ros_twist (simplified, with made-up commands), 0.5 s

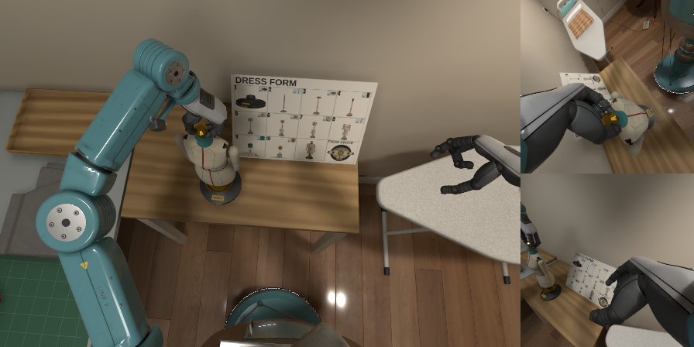R 457 -261 482, -10 56 -82, 99 17 0, 37, tips 15 11 124, 15 82 125, 6 43 74. L 547 227 412, -2 38 -93, -14 92 38, 20, tips 20 -31 124, 24 -66 125, 5 -65 125. Base. Camera 217 65 1095, 33 3 -95, 7 -100 -1

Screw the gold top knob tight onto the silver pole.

right_twist: {linear: {x: 0.000, y: 0.000, z: 0.000}, angular: {x: 0.00, y: 0.00, z: 0.00}}
right_gripper: {position: 0.037}
right_thumb: {thumb_x: 0.000, thumb_y: 0.000, thumb_z: 0.000}
right_index: {index_x: 0.000, index_y: 0.000, index_z: 0.000}
right_middle: {middle_x: 0.000, middle_y: 0.000, middle_z: 0.000}
left_twist: {linear: {x: -0.001, y: -0.001, z: 0.001}, angular: {x: -0.01, y: 0.00, z: -0.20}}
left_gripper: {position: 0.004}
left_thumb: {thumb_x: -0.004, thumb_y: 0.001, thumb_z: 0.001}
left_index: {index_x: 0.000, index_y: 0.000, index_z: 0.000}
left_middle: {middle_x: 0.000, middle_y: 0.000, middle_z: 0.000}
cmd_vel: {linear: {x: 0.000, y: 0.000}, angular: {z: 0.000}}
